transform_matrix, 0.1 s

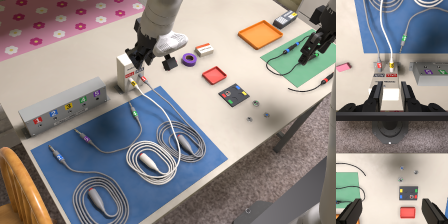R 376 23 259, 0 0 -100, 0 100 0, 85. L 644 402 201, 26 0 -97, 0 100 0, 28. Camera 164 763 776, 42 -43 -80, -60 -79 11
right matrix: -1.000 -0.001 0.000 0.376 -0.001 1.000 0.000 0.023 0.000 0.000 -1.000 0.259; gripper: 0.085
left matrix: -0.965 -0.003 0.262 0.644 -0.003 1.000 0.001 0.402 -0.262 0.000 -0.965 0.201; gripper: 0.028

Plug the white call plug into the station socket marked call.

done
